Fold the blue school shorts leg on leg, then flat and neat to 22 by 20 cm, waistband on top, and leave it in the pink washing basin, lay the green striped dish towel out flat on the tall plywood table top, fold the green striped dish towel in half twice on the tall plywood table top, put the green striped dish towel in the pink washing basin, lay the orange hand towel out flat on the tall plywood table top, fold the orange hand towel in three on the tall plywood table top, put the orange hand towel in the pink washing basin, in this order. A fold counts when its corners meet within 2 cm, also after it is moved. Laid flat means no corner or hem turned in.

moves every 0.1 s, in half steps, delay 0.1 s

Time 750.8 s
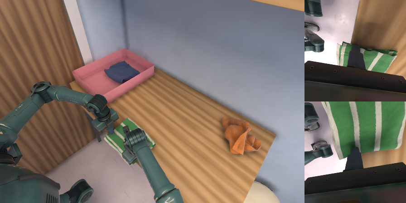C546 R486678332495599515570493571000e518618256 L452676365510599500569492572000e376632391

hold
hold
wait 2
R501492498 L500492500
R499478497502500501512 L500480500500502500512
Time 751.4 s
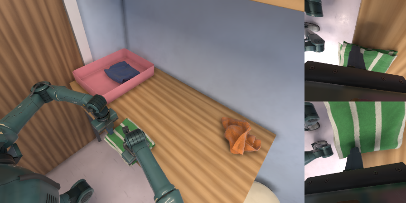C546 R486678332495599514570493571000e518618255 L452676365510600500569493572000e376632391

R498466499516498500500 L499470497503502488500
R497460498528496500519 L498466496506502478520
R494462494532496501500 L497470493507502474500
R494468494529496501500 L497478493506504478500
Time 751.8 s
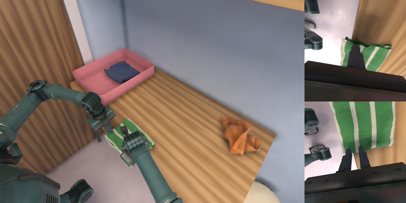C546 R485670332494595530569482570020e520617247 L451669364523597503569482570000e371630392

R495482497518498501500 L498488496504502486500
hold
R500500500 L500500500
hold
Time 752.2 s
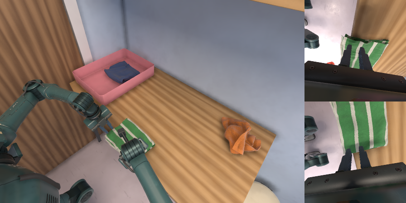C546 R484668331494592538568477569020e521618243 L451668363529596505568476569020e368630392

hold
hold
B495500500
B483500500
B468500500
